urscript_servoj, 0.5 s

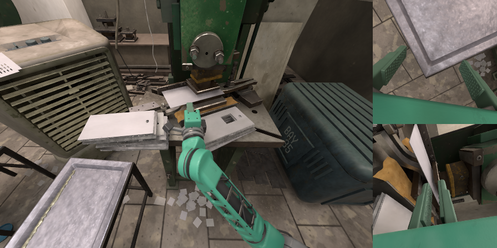R joints -6 -24 44 107 98 70 -64, 521 -365 894, 72 -69 0, 0 0 100, 14. L joints 13 -26 64 90 131 139 116, 449 321 708, 34 0 -94, 0 -100 0, 104. Torso joints 2. Base. Head -47 47. Camera 254 -58 1225, 46 -50 -73, -73 -68 0
servoj([-0.1099, -0.4153, 0.7689, 1.8637, 1.7028, 1.2150, -1.1115]) # right
rq_move(221) # right
servoj([0.2269, -0.4586, 1.1128, 1.5780, 2.2918, 2.4291, 2.0205]) # left
rq_move(0) # left
set_torso([0.002])
set_base([0.000, 0.000, 0.0000])
set_head([-0.8254, 0.8207])

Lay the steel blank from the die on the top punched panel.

servoj([-0.0301, -0.3348, 0.7388, 1.7609, 1.7716, 1.1159, -1.0592]) # right
set_base([0.000, 0.000, 0.0001])
